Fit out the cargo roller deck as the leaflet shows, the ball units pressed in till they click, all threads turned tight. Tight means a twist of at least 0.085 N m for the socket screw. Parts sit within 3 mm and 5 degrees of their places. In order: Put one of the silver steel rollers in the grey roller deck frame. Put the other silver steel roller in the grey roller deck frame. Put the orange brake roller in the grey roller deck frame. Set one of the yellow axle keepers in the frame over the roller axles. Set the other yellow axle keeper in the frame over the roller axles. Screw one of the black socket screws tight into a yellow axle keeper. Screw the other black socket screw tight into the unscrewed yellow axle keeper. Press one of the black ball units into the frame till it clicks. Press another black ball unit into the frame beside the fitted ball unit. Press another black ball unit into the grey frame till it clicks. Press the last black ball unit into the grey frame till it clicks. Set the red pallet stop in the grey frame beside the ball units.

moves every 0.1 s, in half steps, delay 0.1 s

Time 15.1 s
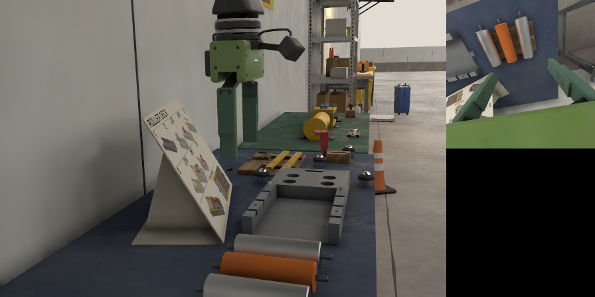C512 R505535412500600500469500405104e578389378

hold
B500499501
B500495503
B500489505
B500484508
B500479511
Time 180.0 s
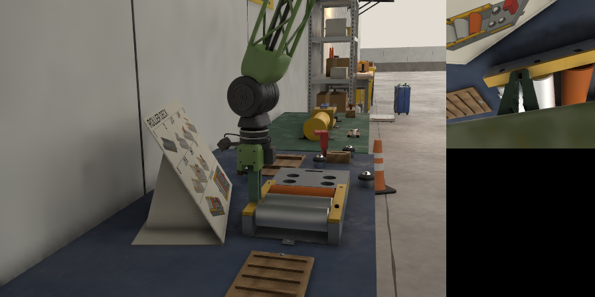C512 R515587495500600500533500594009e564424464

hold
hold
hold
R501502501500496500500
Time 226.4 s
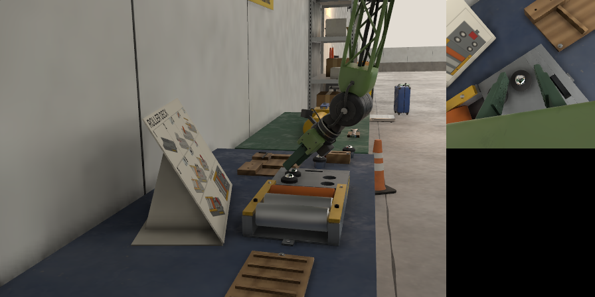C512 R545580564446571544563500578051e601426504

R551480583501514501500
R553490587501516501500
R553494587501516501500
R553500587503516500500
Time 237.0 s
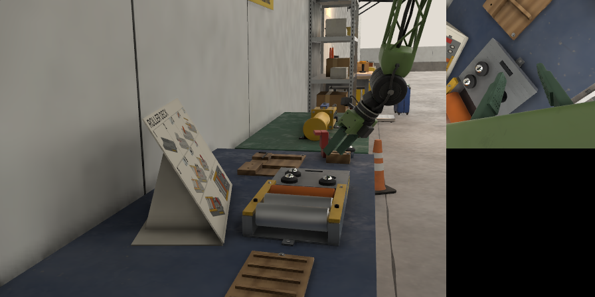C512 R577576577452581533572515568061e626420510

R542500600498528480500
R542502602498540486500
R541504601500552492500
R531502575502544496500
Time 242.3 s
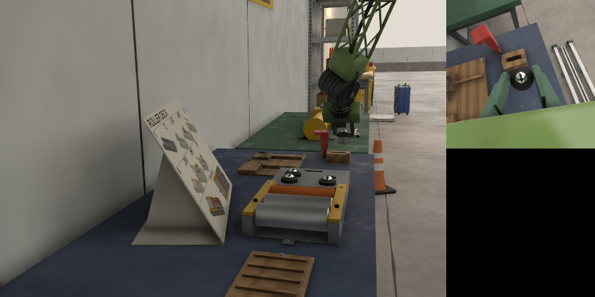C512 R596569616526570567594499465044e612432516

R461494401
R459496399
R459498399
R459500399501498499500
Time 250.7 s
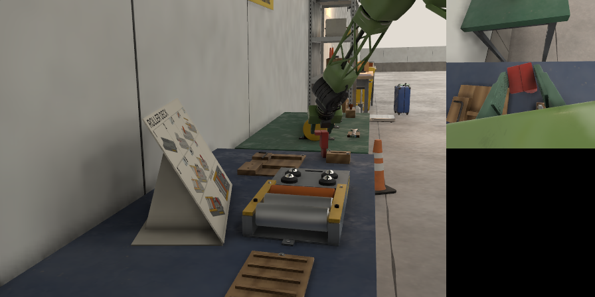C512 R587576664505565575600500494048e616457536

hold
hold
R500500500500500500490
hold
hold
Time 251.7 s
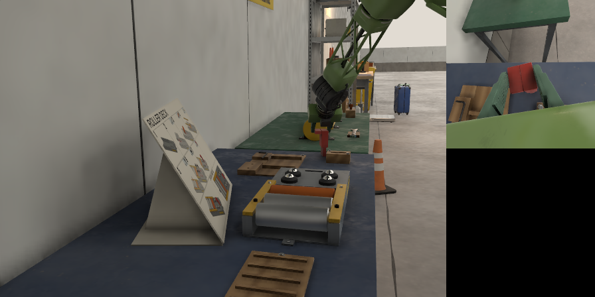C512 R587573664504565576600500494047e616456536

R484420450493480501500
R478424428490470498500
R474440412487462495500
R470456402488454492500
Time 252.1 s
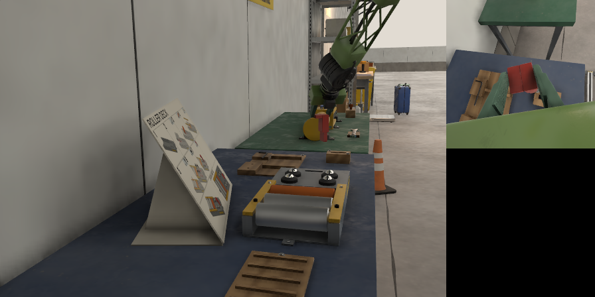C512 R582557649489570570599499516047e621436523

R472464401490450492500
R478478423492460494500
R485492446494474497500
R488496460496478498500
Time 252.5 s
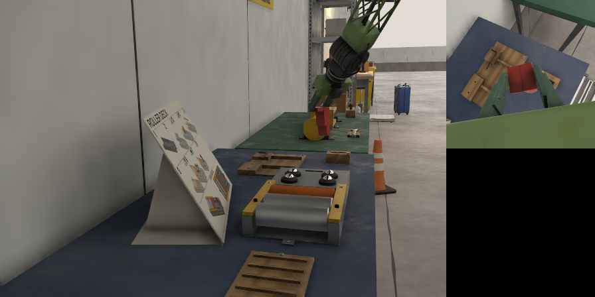C512 R577551633475575561591496542047e625426516

R489492461499480499500
R490492460499480499500
R485492448499476499500
R477492421497464503500
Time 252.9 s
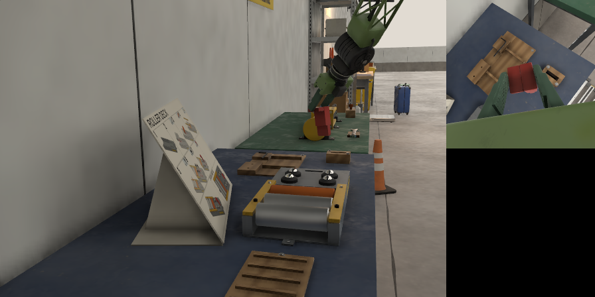C512 R575550625466576555583496556047e626422513

R471490397496454504500
R470492387497454508500
R468502385495458513500
R468506388495462515500
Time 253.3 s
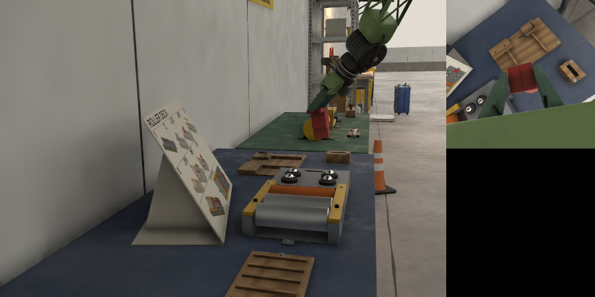C512 R568548602448575540562501579047e629415506

R470514390496464517500
R471524394498466518500
R475536404496472517500
R481548426494480514500
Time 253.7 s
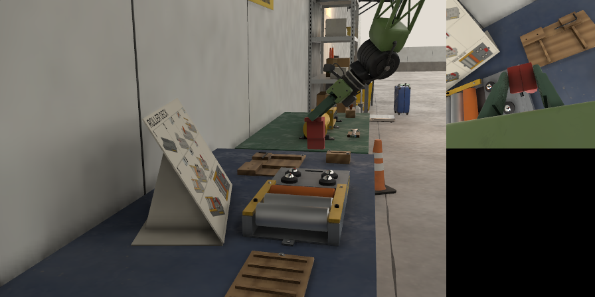C512 R561552579430568523539509592047e629413504

R487554450494486508500
R494546476
R499530490497498500500
hold
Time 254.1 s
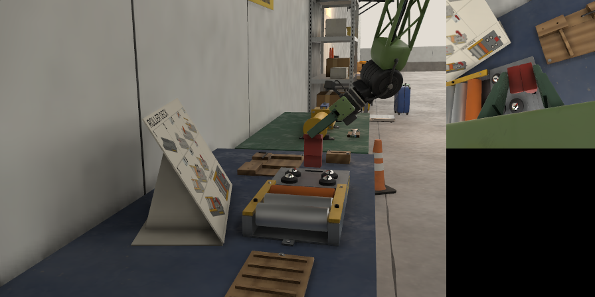C512 R558563570425565515530513594047e626419509

hold
hold
hold
R501500501
R503504500
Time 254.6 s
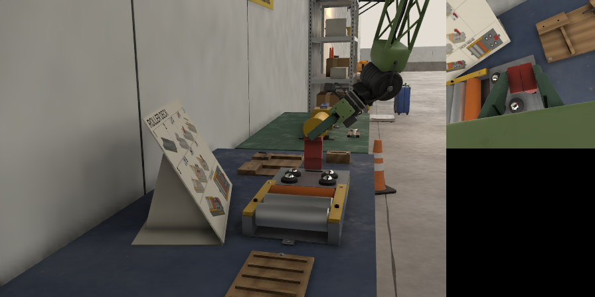C512 R558564570426565514530514594047e626420510

R503508500
R503506500
R501504501
R501502501
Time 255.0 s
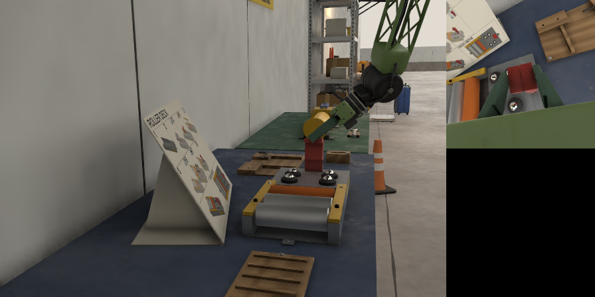C512 R559565570426565515530514594047e626421511

R501502504
R501502504
R501504504
R500502503503500500500
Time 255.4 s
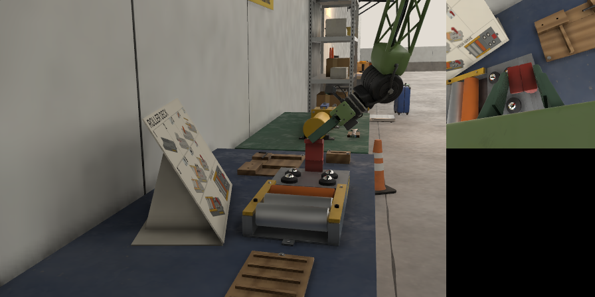C512 R559566571425565514530514594047e626422512

R501502501506500500500
R499504499509500498500
R497506497509500498500
R499506496509500498500
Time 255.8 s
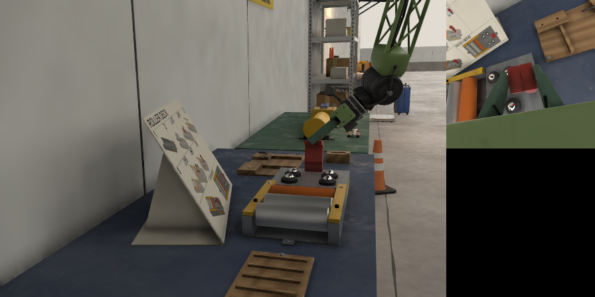C512 R559567570426565516531511595047e625422512

R500506494509500498500
R500508494509500498500
R499506496509500498500
R499506496507500499500
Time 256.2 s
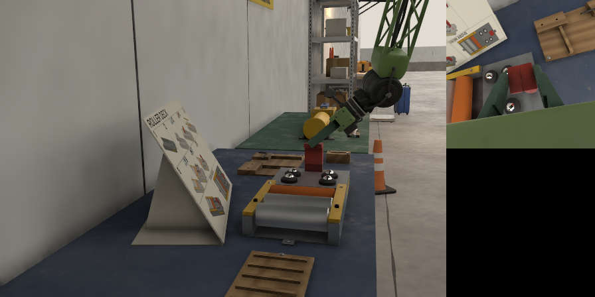C512 R558569569427565520531505595047e623422511

R499508496506500497500
R500510497
R500510497504500499500
R500508497
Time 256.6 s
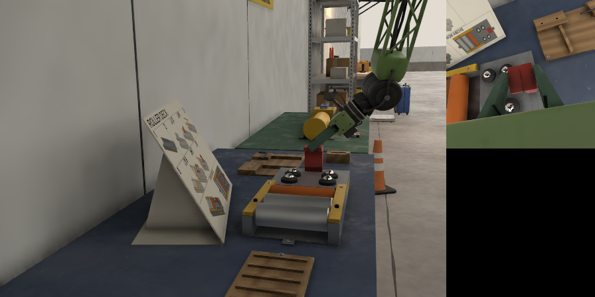C512 R558570568428566522531502595047e622423512

R500508497
R501510499
R500510500
R500508500
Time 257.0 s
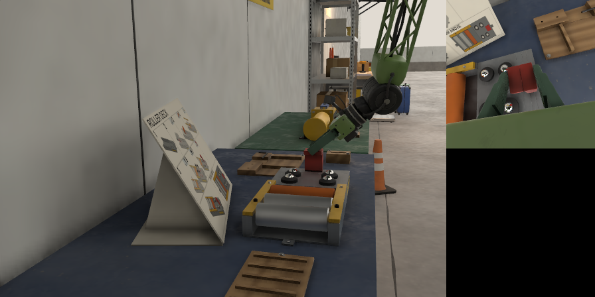C512 R558573568428565523531500595047e621424513

hold
hold
R500502500500498500511
hold
R500500500500500500500
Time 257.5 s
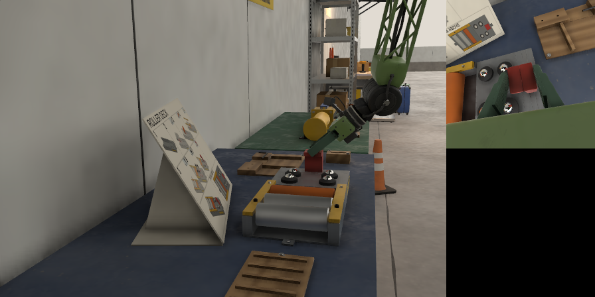C512 R558574568428565523530500595047e621425514

hold
hold
hold
R500486500
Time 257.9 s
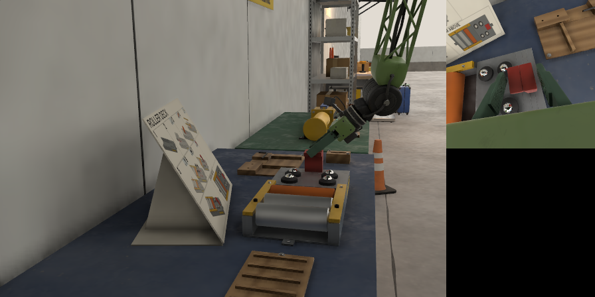C512 R558574568428565523530500595059e621425513

R504468499500500500522
R516446494
R527430491
R540422488
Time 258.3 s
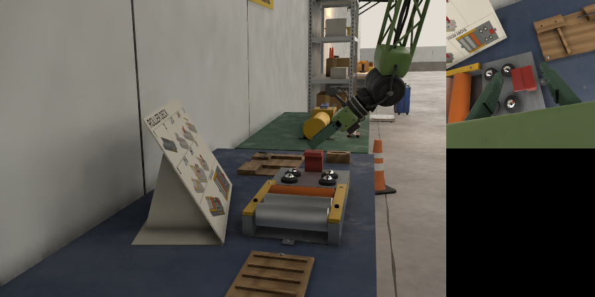C512 R561565567428565523530500595080e624420509

R546426485
R549434485
R544444486
R536460489
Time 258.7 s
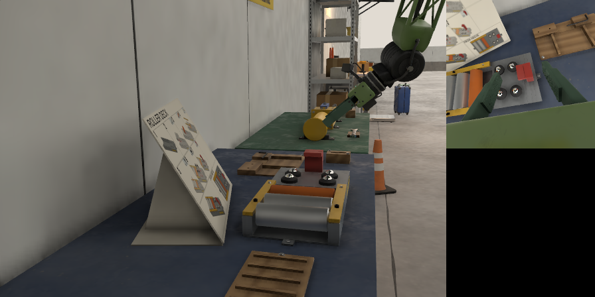C512 R570549564428565523531500595081e634407499

R523476493
R509490498
hold
hold
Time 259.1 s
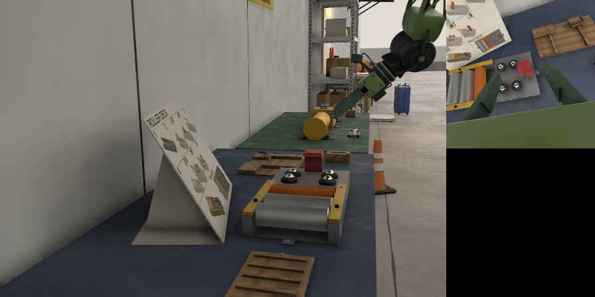C512 R575544562428565523530500595081e639403494

hold
hold
hold
hold
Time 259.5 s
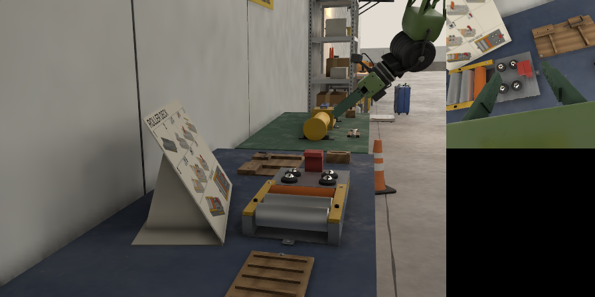C512 R575545562428566523530500595081e639403494

hold
hold
hold
hold
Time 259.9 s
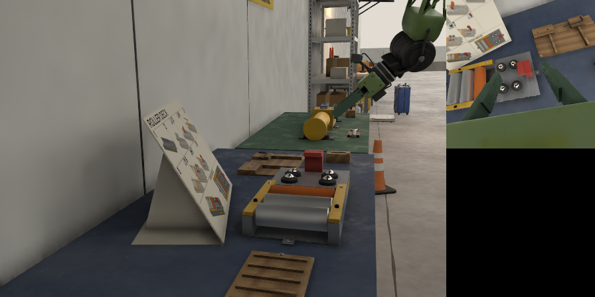C512 R575545562428565523530500595081e639403494

done
